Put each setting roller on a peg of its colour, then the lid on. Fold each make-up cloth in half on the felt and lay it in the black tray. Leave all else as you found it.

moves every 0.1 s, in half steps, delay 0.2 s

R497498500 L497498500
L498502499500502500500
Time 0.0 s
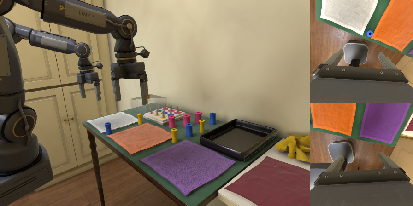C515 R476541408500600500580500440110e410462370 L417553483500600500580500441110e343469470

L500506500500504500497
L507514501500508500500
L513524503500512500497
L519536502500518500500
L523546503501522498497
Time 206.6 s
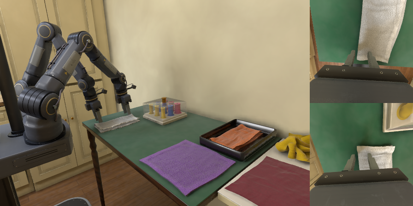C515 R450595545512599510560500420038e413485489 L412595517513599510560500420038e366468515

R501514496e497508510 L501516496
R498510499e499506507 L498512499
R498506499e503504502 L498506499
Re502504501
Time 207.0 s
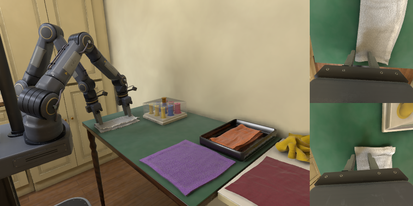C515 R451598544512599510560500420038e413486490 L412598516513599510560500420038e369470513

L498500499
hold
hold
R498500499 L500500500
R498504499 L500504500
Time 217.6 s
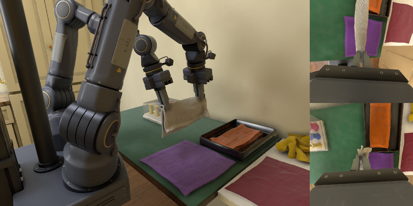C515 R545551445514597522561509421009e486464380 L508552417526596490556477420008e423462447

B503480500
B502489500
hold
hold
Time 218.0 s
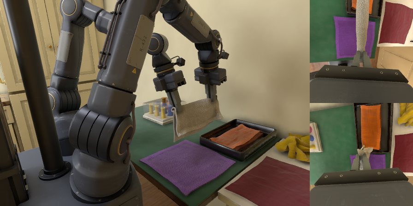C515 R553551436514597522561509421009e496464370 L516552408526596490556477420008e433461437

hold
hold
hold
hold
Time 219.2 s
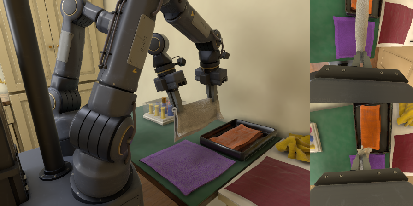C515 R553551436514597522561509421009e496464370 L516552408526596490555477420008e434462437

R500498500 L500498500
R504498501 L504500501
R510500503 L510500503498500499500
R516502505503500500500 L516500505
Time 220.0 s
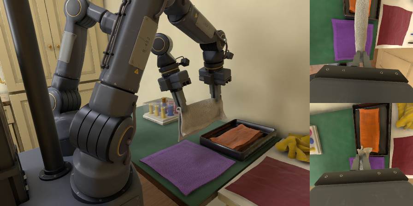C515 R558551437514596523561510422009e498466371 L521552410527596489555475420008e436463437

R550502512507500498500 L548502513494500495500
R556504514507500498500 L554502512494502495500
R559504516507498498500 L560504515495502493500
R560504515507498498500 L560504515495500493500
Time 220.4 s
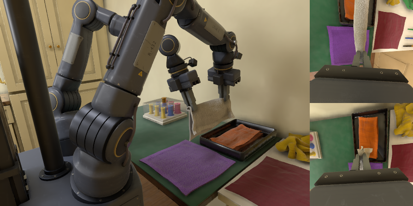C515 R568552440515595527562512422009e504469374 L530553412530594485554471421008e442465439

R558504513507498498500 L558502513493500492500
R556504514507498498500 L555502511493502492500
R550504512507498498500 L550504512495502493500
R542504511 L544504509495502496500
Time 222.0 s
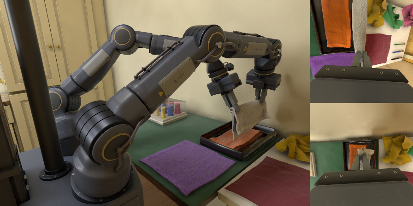C515 R608559446516593534564517425009e530497385 L570559418536591478550462422008e471489440

R514516501 L516516502
R506522499 L507522501
R500522500 L500522500
R497518500 L497520500
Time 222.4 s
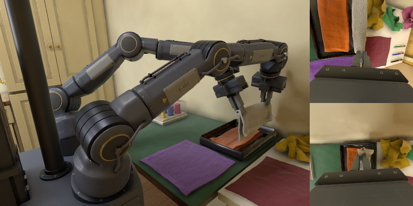C515 R613562446516592534564517425009e534507387 L575562419536591478550462422008e476495439

R497512500 L497514500
R496508499 L497508500
R496502499
hold
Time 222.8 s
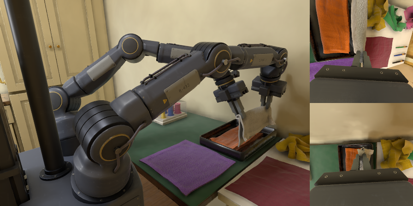C515 R613566446517592534564517425009e535508387 L575566419536591478550461422008e477497439

hold
hold
hold
hold
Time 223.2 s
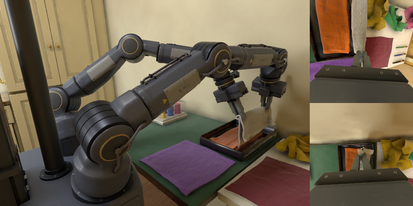C515 R613566446517592534564517425009e535508387 L575566419537591478550461422008e477497439

L497496500
hold
hold
hold
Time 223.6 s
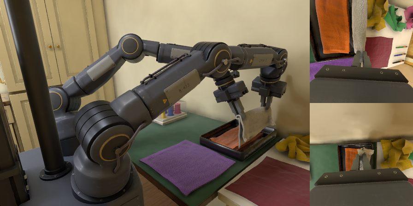C515 R613566446517592534564516425009e535508387 L575566419537591478550461422008e477497439

hold
R496500499 L496500499
R494504501 L494504501
R493510502 L493510502
R491514505 L492516504
R489518504 L492520504
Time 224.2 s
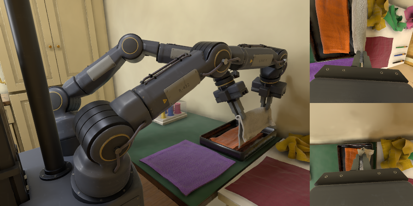C515 R613567446517592534564516425009e535508387 L575567419537591478550461422008e477497439

R488520506 L491522505
R487524507 L488524506499498502500
R487522510 L488522508
R486522514 L486522514500500500500
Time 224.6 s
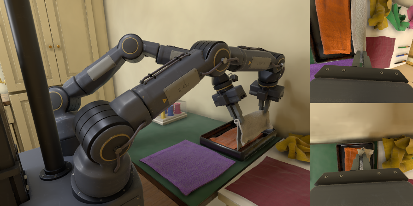C515 R611571447517592534564516425009e534507387 L574571419537591478550461422008e477497440

R483524518 L483524518
R482524519 L482524519
R482524519 L482524519
R481524521 L481524521
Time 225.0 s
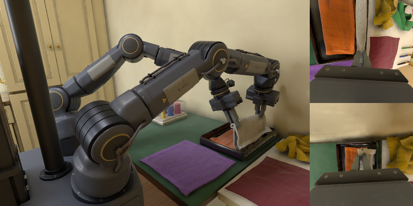C515 R609577451517592534564516425009e533508389 L571577422536591478550462423008e476496443

R481524521 L481524521
R482522519 L482522519502500501500
R483520518 L483520518
R485518516498500499500 L485518516503500502500
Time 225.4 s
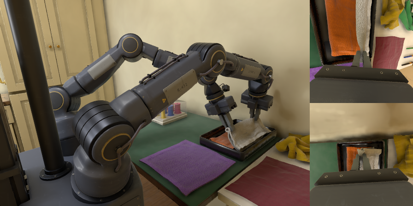C515 R606582454517592534564516425009e533508391 L568582426536591478550462423008e476496446

R485518516 L483518518503500502500
R485516516498500499500 L486518517503498502500
R485516516 L486518517505498504500
R485516516498500499500 L485518516505500504500
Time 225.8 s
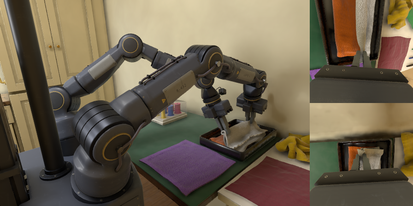C515 R603587458517593533564515425009e532510395 L565587430535592480551464422008e475496448

R485518516 L485516516505500504500
R485516516498500499500 L483516518505498504500
R485516516 L485516516
R486514514 L486514514504500501500
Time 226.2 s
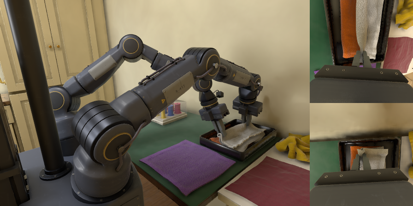C515 R600590461517593532564514424009e531511397 L563590433533593483552467421008e476497448

R487512513 L489512514504500501500
R491508508498500499500 L491508508503500502500
R493504505 L493506505
hold
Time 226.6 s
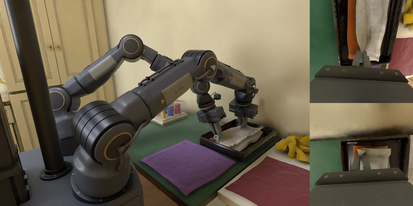C515 R598594464518593532564514424009e530513399 L561594436531594486553470421008e476497448

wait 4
R498498499
hold
hold
hold
R498498499500500500525 L497498500500500500526
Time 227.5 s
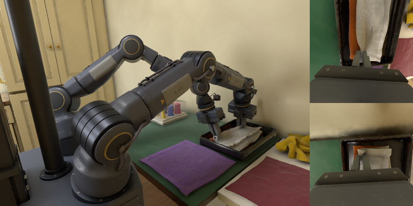C515 R598595465518593531564513424009e529514400 L560594437530594486554471421008e476497448

hold
hold
hold
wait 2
R496494499 L497494500
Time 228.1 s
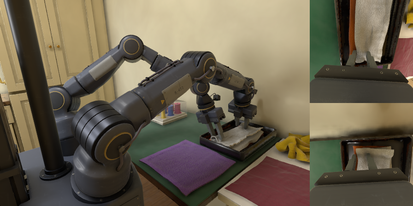C515 R598595465518593531564513424034e529514400 L560594437530594486554471421034e476497448

R494486501 L497488500
R495476503 L496478502
R495468503 L495470503
R492466504 L491466505
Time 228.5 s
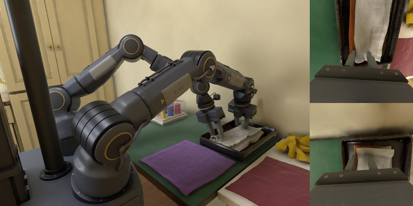C515 R597594465518593531564513424034e529513400 L560594437530594486554471421034e475496448

R488466506 L488464506
R480462509 L478462508
R467456512 L469458513
R452454513 L453456511
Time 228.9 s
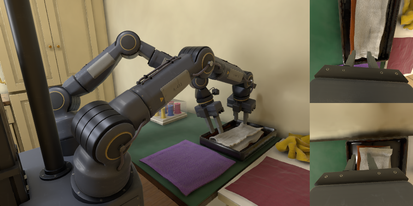C515 R596586466518593531564513424034e527508400 L558586438530594486554471421034e471491449

R438456507 L438458507
R428470497496502502500 L427470495502500504500
R423486482491502505500e453450504 L417486482505498509500
R414498470485502509497e453454504 L408498470506498515497
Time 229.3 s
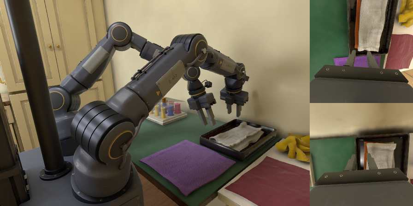C515 R586578468518593531564513424034e519496399 L548578440531594487554471421034e461481451

R408502465484500510500 L403504464508498516500
R402504463484500510500 L398506462508500516500
R403506461485502509500 L396506460506500515500
R400504461485502509500 L395504462506498515500
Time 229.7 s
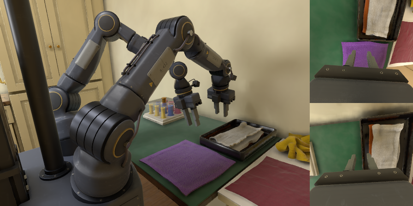C515 R570577463514596523562510422032e512488399 L532577435523597491557479420031e455474446

R399504463484502510500 L395504462508498516500
R408504465484500510500 L402504463506500515500
R411506464485500509500 L403506464506500515497
R424506470487500507497 L418506471504498514500
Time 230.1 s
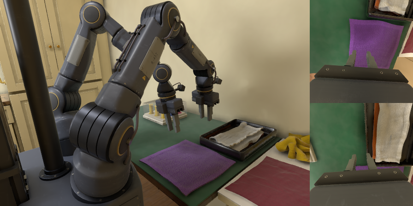C515 R550579455508599513561506421031e502480397 L510579427513599495559489420031e446467440

R436508474487502507500 L433508475504498514500
R452514480489502507500 L448516482504500511500
R461522484 L461524484
R469530488 L470530486
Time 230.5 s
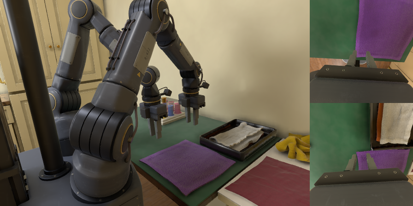C515 R534580449502600503560501420028e495476396 L493580421503600499560498420028e440464435

R475536490 L476536488
R483540492 L483542492
R489544494 L489544494
R494544495 L494544495
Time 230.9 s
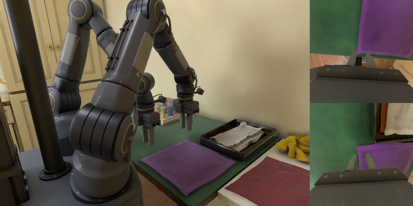C515 R527586446500600500560500420028e494476398 L486586418500600500560500420028e442465432

R494544495 L494544495
R495536496 L495538496
R495526496 L494528498
R496514499 L496516499
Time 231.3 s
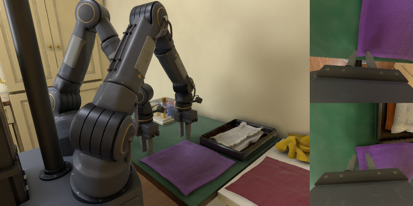C515 R526596445500600501560500420028e496480401 L485596417500600500560500420028e449469429

hold
hold
R500498500
hold
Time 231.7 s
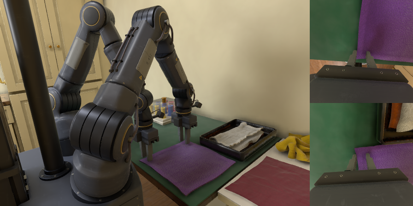C515 R525600445500600500560500420028e496482403 L484600417500600500560500420028e452471427

hold
hold
R500500500 L501500498
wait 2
R498498499
hold
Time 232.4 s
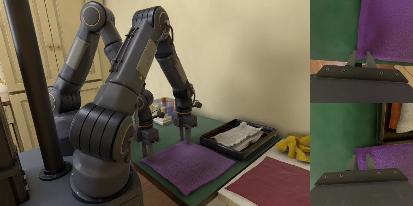C515 R526600445500600500560500420028e497482403 L485600417500600500560500420028e452471427

L498500499
R498502499 L498504499
R498506499 L498506499
R498508499 L498506499
R498506499 L498506499
R498506499
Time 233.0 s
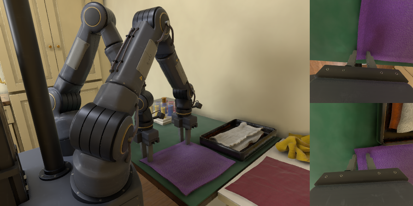C515 R526601445500600501560500420028e497482403 L485601417500600500560500420028e453471427

L498504499
hold
R498504499500500500496 L498504499500500500495
hold
hold
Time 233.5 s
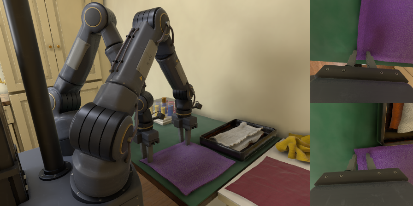C515 R526601445500600501560500420028e497482404 L485602417500600500560500420028e454472427

R497502500500500500497 L497502500
hold
R497504500 L497504500
R498504499500500500497 L497504500502500501495
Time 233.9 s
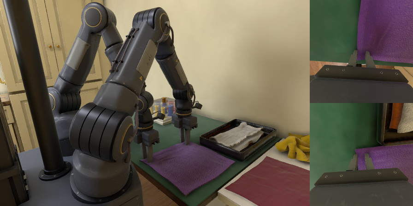C515 R526601445501600500560500420021e497483404 L485602416500600500560500420023e454472427

hold
R498504499500500500495 L497504500500500500495
hold
R498504499499500502495 L497504500500500500495
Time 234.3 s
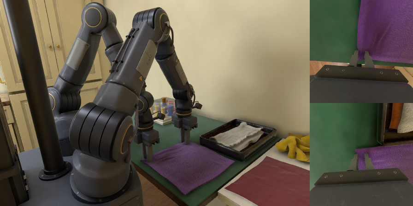C515 R526601445501600500560500420015e497483404 L485602416500600500560500420015e454472427

hold
R498504499500500500497 L496502502502500501497
hold
R498504499500500500497 L497504500502500501497
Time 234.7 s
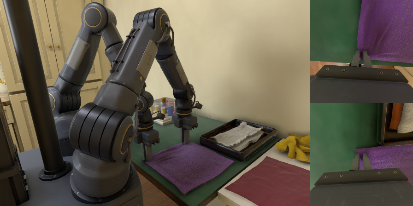C515 R526601445500600500560500420008e497483404 L485602416501600500560500420008e454472427

hold
hold
hold
R498506499501500498497 L497504500500500500497
hold
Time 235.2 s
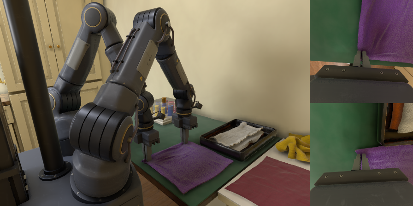C515 R526601445500600500560500420004e497483404 L485602416500600501560500420004e454472426

R500504497
hold
hold
R498498496498500499504 L497498500500498500504
R499490494 L498490499
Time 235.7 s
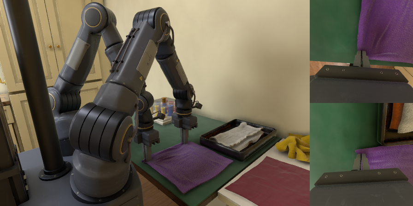C515 R526601445500600501560501420003e497482404 L485602416500600500560500420003e454472427

R503480493 L499480494
R505470491500498500500 L503472490
R507464488 L506466487
R511462483 L510462485
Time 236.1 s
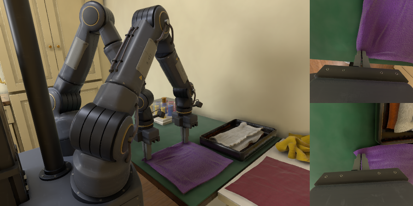C515 R526599444500600500560500420004e497481403 L485599416500600500561500421003e452471427

R513462480 L513462480499500502500
R516466477 L514464476500500503500
R516472477505500504500 L516472474506500505500
R517476475509500507500 L516476474509500507500
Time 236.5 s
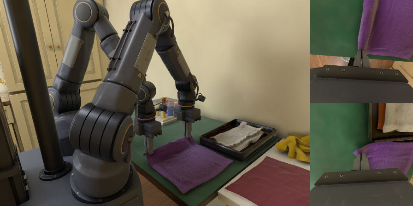C515 R529590440500600500560500420004e496476396 L488591412499600500561500421003e447467427

R520478472513500510500 L518480474511500509500
R520480472511500509500 L520482472511500509500
R521480471509500507500 L521480471509500507500
R521480471509500507500 L519480469509500507500
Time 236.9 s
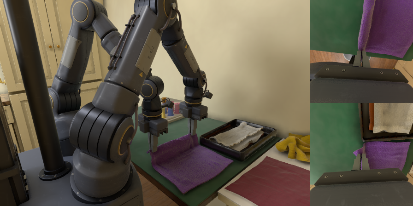C515 R533586435495600506560508421004e500474389 L492587407495600507560508421003e447468422

R522482469509500507500 L519484469509500507500
R522486469511500506500 L522488466509500507500
R522492469511500506500 L521494468509500507500
R521496471509500507500 L519498469509500507500
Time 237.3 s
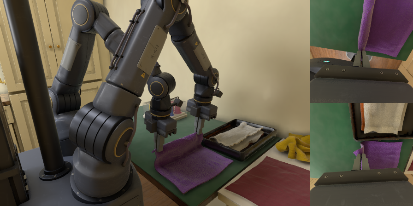C515 R538582429489599513560517422004e505472379 L497583401489598514560518422003e450471416

R521502471509500507500 L521502471509500507500
R520506472509500507500 L520506472509500507500
R518510474509500507500 L517512472511500506500
R518512474511500506500 L517514472509500505500
